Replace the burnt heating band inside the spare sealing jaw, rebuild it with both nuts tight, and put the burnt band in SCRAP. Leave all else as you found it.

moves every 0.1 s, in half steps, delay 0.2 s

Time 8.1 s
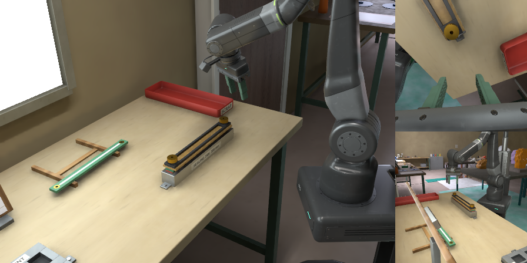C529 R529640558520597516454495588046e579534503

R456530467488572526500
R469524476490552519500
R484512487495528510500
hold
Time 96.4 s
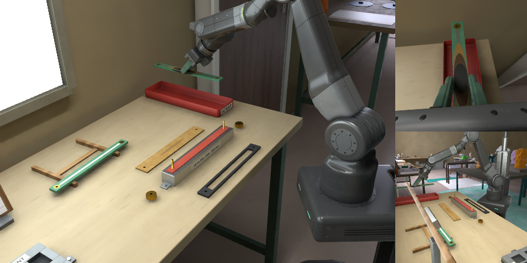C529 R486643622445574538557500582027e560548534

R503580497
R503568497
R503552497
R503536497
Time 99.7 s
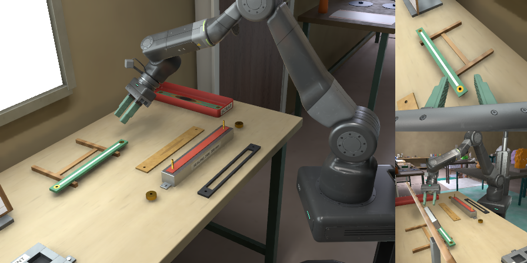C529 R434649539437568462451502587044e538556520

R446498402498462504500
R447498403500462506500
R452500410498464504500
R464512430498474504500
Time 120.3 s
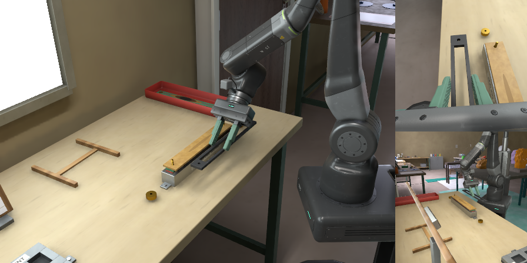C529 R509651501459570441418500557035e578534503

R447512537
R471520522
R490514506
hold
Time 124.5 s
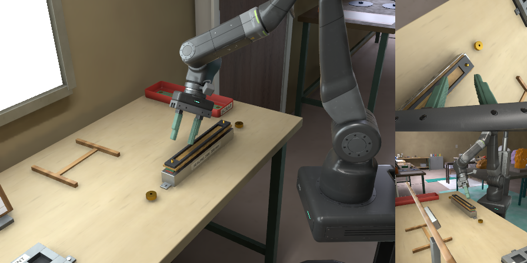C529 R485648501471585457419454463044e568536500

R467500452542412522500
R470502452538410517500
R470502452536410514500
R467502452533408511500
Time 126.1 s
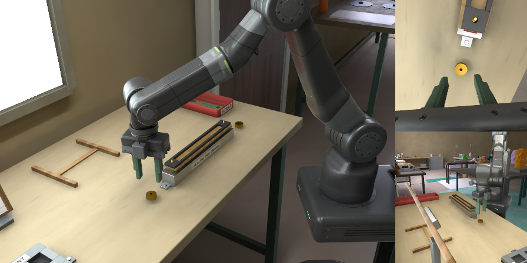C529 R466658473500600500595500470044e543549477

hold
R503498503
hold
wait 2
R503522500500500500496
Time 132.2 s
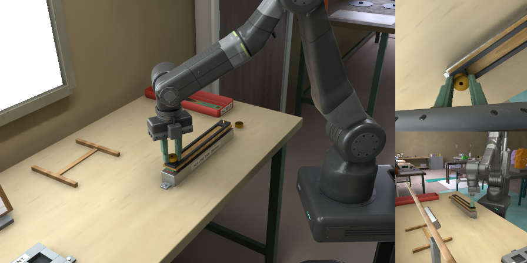C529 R479657493500600500595500531025e553542486

R503500500500612500500
R503500500500612500500
R503500500500610500500
R503500500500610500500
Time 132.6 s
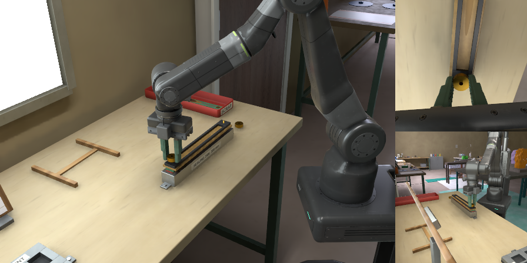C529 R479657493500600500587500451025e553542486

R503500500500610500500
R503500500500610500500
R503500500500610500500
R503500500500610500500
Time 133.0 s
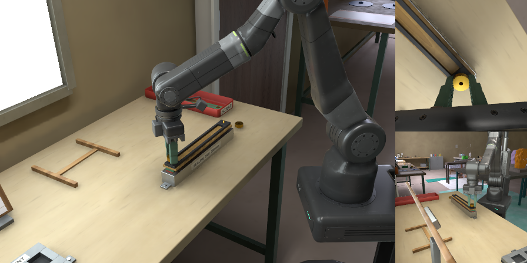C529 R479657493500600500523500403025e553542486

R503500500500610500500
R503500500500610500500
R503500500500610500500
R503500500500610500500
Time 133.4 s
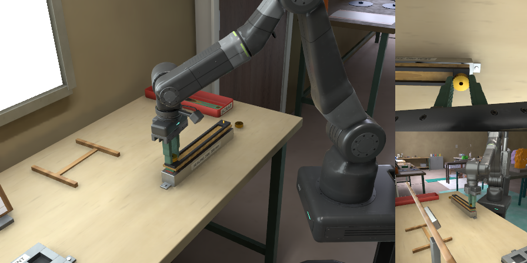C529 R479657493500600500444500417025e553542486

R503500500500612500500
R503500500500612500500
R503500500500610500500
R503500500500610500500
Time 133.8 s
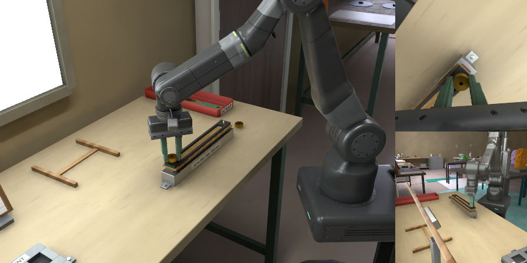C529 R479657493500600500401500485025e553542486

R503500500500610500500
R503500500500610500500
R503500500500604500510
R503500500500572500509
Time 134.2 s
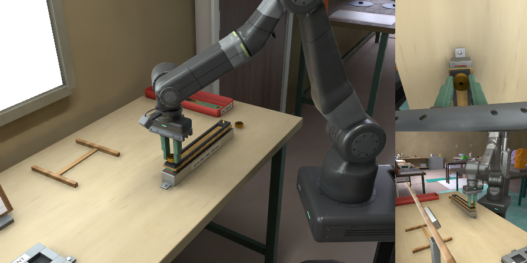C529 R479657493500600500422500563025e553542486

R503500500500536500500
hold
hold
R500498500500500500500
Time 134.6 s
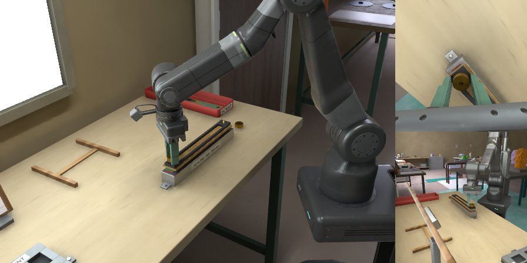C529 R480657493500600500466500594035e553542486

hold
hold
hold
R503500500500454500500
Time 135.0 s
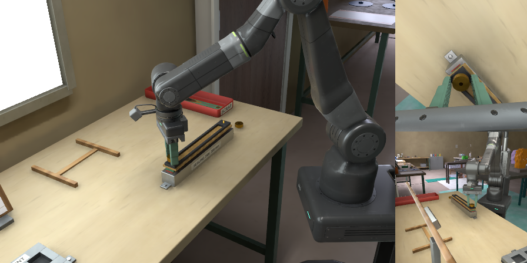C529 R479657493500600500467500594034e553543486

R503500500500408500500
R503498500500390500500
R503498500500388500500
R503498500500388500500
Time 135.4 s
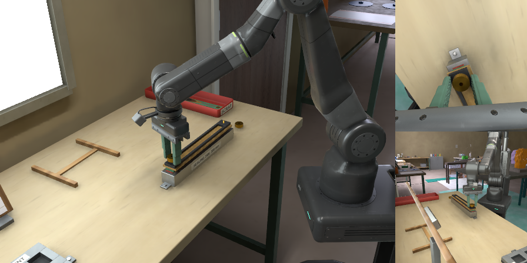C529 R479657493500600500430500572034e553543486

R502498499500388500500
R500498500500388500500
R501500502500390500500
R503500500500390500500
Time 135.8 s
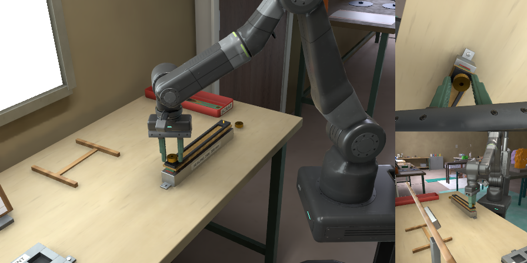C529 R479657493500600501400500496034e553542486

R503498500500388500500
R503498500500388500500
R501498502499388498500
R503498500499388498500
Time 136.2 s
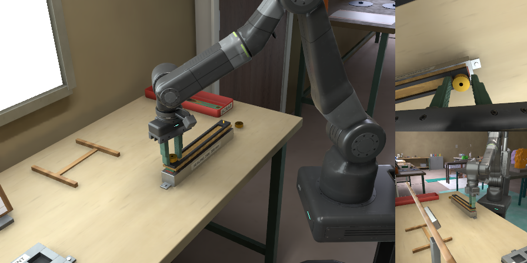C529 R479657493500600500436500423034e553542486

R503500500500390500500
R502498499500390500500
R502498499500388500500
R503500500500388500500
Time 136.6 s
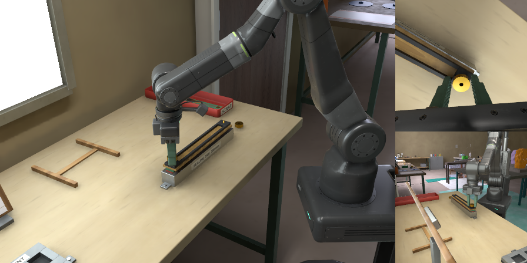C529 R480657493500600500514500401034e553542486

R501498502500388500500
R501498502500388500500
R503498500500388500500
R503498500500390500500
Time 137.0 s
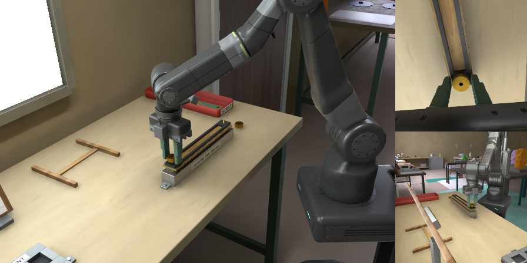C529 R479657493500600500583500444034e553543486

R502498499500390500500
R502500499498388501500
R503500500498388501500
R501498502500388500500
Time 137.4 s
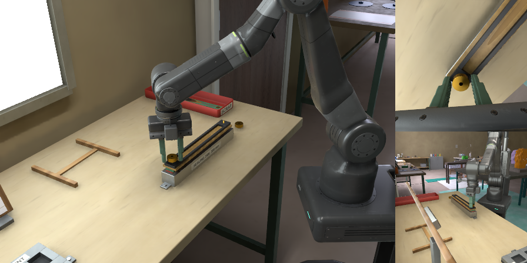C529 R479657493500600500597500524034e553543486

R501498502500396500466
R503498500500428500500
R503496500501464502500
R502496499501486502500
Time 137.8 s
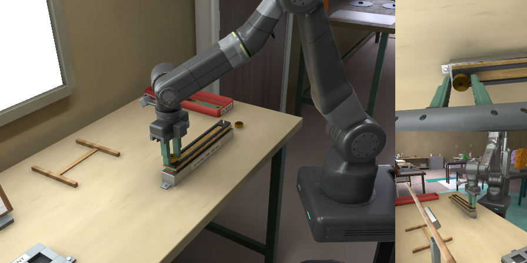C529 R479657493500600500552500585034e553543486

hold
hold
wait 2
R501498502500548500500
R501500502500594500500
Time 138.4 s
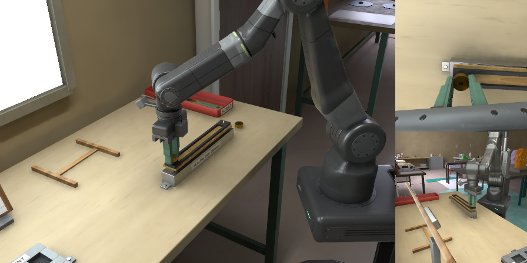C529 R479657493500600501543500590025e553542486

R501500502500610500500
R501498502498610501500
R501498502500612500500
R503500500500612500500
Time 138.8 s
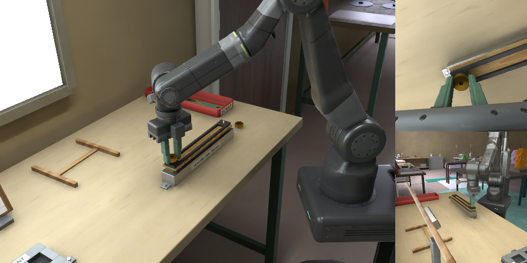C529 R479657493500600500584500554025e553542486

R503500500500612500500
R503500500500612500500
R503500500501612502500
R503498500500612500500
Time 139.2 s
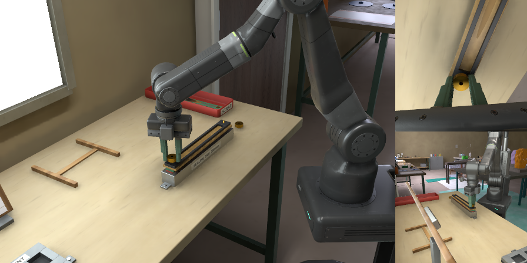C529 R479657493500600500597500474025e553543486

R503498500500612500500
R503500500501610502500
R503500500501610502500
R503500500500612500500
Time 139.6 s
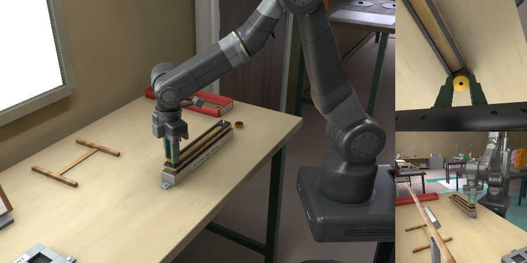C529 R479657493500600500545500411025e553543486

R503500500500612500500
R503498500500612500500
R503498500500612500500
R503500500500612500500
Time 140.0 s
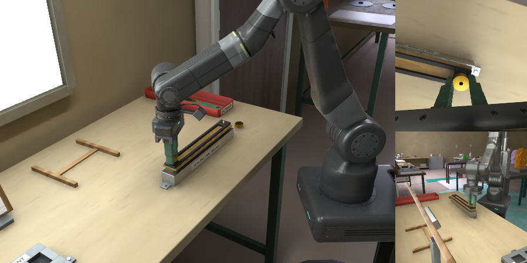C529 R479657493500600500465500406025e553542486

R503500500500612500500
R503500500500612500500
R503498500500612500500
R503498500500612500500
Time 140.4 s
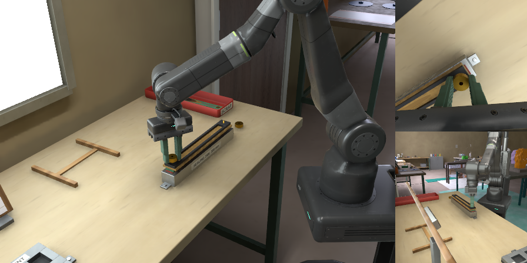C529 R479657493500600500407500464025e553542486

R503498500500610500500
R503500500500610500500
R503500500500612500500
R503500500500606500510
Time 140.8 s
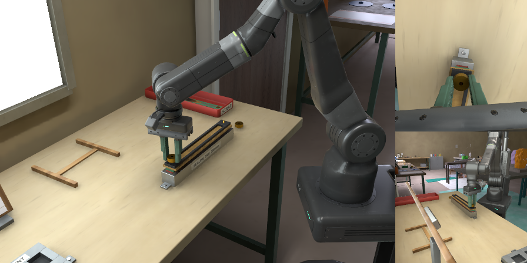C529 R479657493500600500411500545025e553542486

R503500500500572500509
R503498500500536500500
R503498500500514500500
R500498500
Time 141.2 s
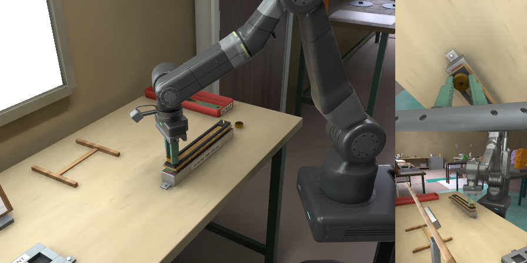C529 R479657493500600500462500592025e553542486

R500500500
hold
hold
hold
